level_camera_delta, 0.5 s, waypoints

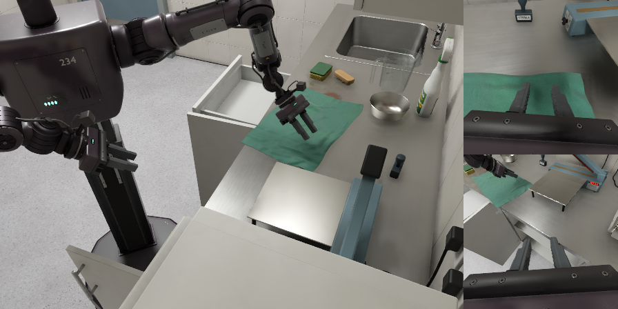R -277 640 658, 76 62 20, 26 0 -97, 32. L 224 815 948, 57 66 -49, -66 2 -75, 36. Camera 1788, -3 69 72, 100 4 0

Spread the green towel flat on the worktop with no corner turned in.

R500500500 L482497416502567504500
